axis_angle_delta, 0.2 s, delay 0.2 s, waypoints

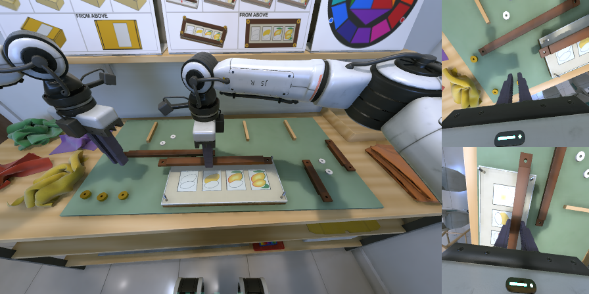R 447 37 81, 0 0 -100, 100 3 0, 25. L 419 290 117, 0 0 -100, -27 -96 0, 13. Base. Head 0 46. Camera 151 0 443, 70 0 -72, 0 -100 0

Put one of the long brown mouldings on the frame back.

right position: 2.2 -2.2 0.0; rotation: -0.05 -0.99 0.09 0.4; gripper: 1.9
left position: -0.1 0.0 0.0; rotation: 0.37 -0.28 -0.89 0.2
base: 0.0 0.0 0.0
